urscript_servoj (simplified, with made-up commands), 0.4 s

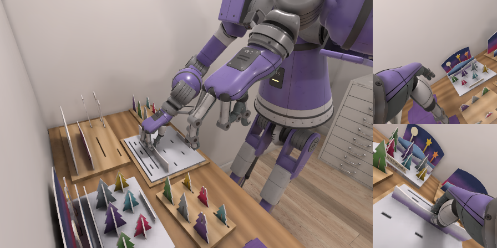R joints 27 39 -44 115 -1 -70 55, 430 -169 848, 11 -7 -99, 99 -2 11, 0, tips 12 40 124, 23 53 126, 6 54 125, -10 43 55. L joints 118 63 -95 125 65 -75 66, 461 202 1136, 0 0 -100, -100 0 0, 96, tips 15 12 123, 23 -106 124, 6 -106 125, -10 -41 66. Torso joints 507. Base. Camera 688 436 1337, -47 -71 -52, -84 54 3
right: servoj([0.4640, 0.6862, -0.7653, 2.0083, -0.0100, -1.2181, 0.9519])
right: rq_move(255)
right: set_thumb([0.012, 0.040, 0.124])
right: set_index([0.023, 0.053, 0.126])
right: set_middle([0.006, 0.054, 0.125])
right: set_ring([-0.010, 0.043, 0.055])
left: servoj([2.0588, 1.0951, -1.6621, 2.1740, 1.1428, -1.3103, 1.1456])
left: rq_move(0)
left: set_thumb([0.015, 0.012, 0.123])
left: set_index([0.023, -0.106, 0.124])
left: set_middle([0.006, -0.106, 0.125])
left: set_ring([-0.010, -0.041, 0.066])
set_torso([0.507])
set_base([0.000, 0.000, 0.0000])

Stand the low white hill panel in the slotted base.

right: servoj([0.4337, 0.7193, -0.7384, 1.9960, 0.0279, -1.1324, 0.9760])
right: set_thumb([0.017, 0.053, 0.118])
right: set_index([0.022, 0.045, 0.122])
right: set_middle([0.006, 0.048, 0.122])
right: set_ring([-0.010, 0.042, 0.056])
left: servoj([2.0600, 1.0941, -1.6614, 2.1732, 1.1436, -1.3111, 1.1453])
left: set_middle([0.005, -0.106, 0.125])
set_base([0.000, 0.000, 0.0001])
